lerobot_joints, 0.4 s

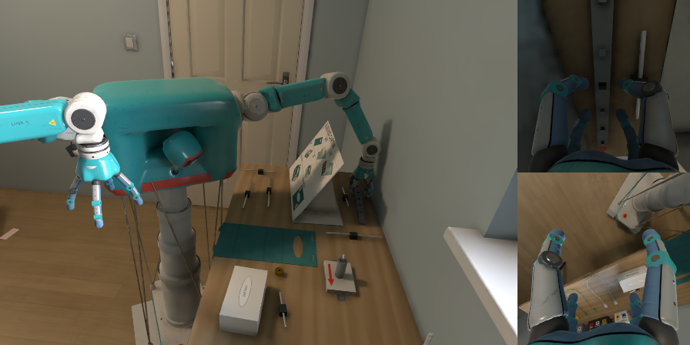R joints 89 65 -61 127 109 -96 4, 337 -199 332, -1 0 -100, 20 98 0, 126, tips 0 -73 123, 72 0 123, 0 72 123, -72 0 123. L joints 24 106 -96 76 -30 34 -137, 126 751 38, -1 -1 -100, 20 -98 1, 58, tips 0 35 123, 36 0 123, 0 -36 123, -36 0 123. Torso joints 461. Base. Camera 1049 -148 780, -79 37 -49, 39 92 5
{"right_j1.pos": 89.2, "right_j2.pos": 65.3, "right_j3.pos": -60.7, "right_j4.pos": 126.6, "right_j5.pos": 109.3, "right_j6.pos": -95.7, "right_j7.pos": 4.1, "right_grip.pos": 100, "right_thumb_x.pos": 0.0, "right_thumb_y.pos": -72.6, "right_thumb_z.pos": 123.2, "right_index_x.pos": 72.4, "right_index_y.pos": 0.0, "right_index_z.pos": 123.3, "right_middle_x.pos": 0.0, "right_middle_y.pos": 72.4, "right_middle_z.pos": 123.3, "right_ring_x.pos": -72.4, "right_ring_y.pos": 0.0, "right_ring_z.pos": 123.3, "left_j1.pos": 24.1, "left_j2.pos": 105.5, "left_j3.pos": -96.3, "left_j4.pos": 76.2, "left_j5.pos": -29.6, "left_j6.pos": 34.1, "left_j7.pos": -137.3, "left_grip.pos": 46, "left_thumb_x.pos": 0.0, "left_thumb_y.pos": 35.4, "left_thumb_z.pos": 123.3, "left_index_x.pos": 36.2, "left_index_y.pos": 0.0, "left_index_z.pos": 123.3, "left_middle_x.pos": 0.0, "left_middle_y.pos": -36.1, "left_middle_z.pos": 123.4, "left_ring_x.pos": -35.9, "left_ring_y.pos": 0.0, "left_ring_z.pos": 123.3, "t1.pos": 460.6, "forward.pos": 0.0, "left.pos": 0.0, "turn_left.pos": 0.0}

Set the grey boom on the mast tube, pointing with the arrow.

{"right_j1.pos": 89.2, "right_j2.pos": 65.3, "right_j3.pos": -60.7, "right_j4.pos": 126.6, "right_j5.pos": 109.3, "right_j6.pos": -95.7, "right_j7.pos": 4.1, "right_grip.pos": 100, "right_thumb_x.pos": 0.0, "right_thumb_y.pos": -72.5, "right_thumb_z.pos": 123.2, "right_index_x.pos": 72.3, "right_index_y.pos": 0.0, "right_index_z.pos": 123.3, "right_middle_x.pos": 0.0, "right_middle_y.pos": 72.3, "right_middle_z.pos": 123.3, "right_ring_x.pos": -72.3, "right_ring_y.pos": 0.0, "right_ring_z.pos": 123.3, "left_j1.pos": 22.7, "left_j2.pos": 102.2, "left_j3.pos": -96.2, "left_j4.pos": 73.5, "left_j5.pos": -27.9, "left_j6.pos": 33.0, "left_j7.pos": -138.6, "left_grip.pos": 33, "left_thumb_x.pos": 0.0, "left_thumb_y.pos": 27.0, "left_thumb_z.pos": 123.3, "left_index_x.pos": 28.2, "left_index_y.pos": 0.0, "left_index_z.pos": 123.3, "left_middle_x.pos": 0.0, "left_middle_y.pos": -26.8, "left_middle_z.pos": 123.4, "left_ring_x.pos": -28.0, "left_ring_y.pos": 0.0, "left_ring_z.pos": 123.3, "t1.pos": 460.6, "forward.pos": 0.0, "left.pos": 0.0, "turn_left.pos": 0.0}
